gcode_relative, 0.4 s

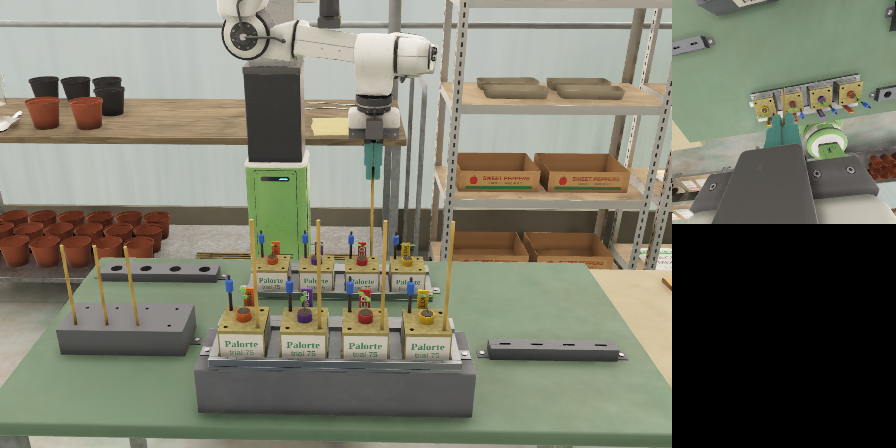R 709 291 312, 0 1 -100, 1 -100 -1, 5. Base. Camera 1903 263 738, -91 -3 -41, -4 100 0

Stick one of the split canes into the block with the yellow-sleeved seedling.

G91 G1 X-34.5 Y80.5 Z-19.3 A-0.2 B0.0 C0.0 S0.0
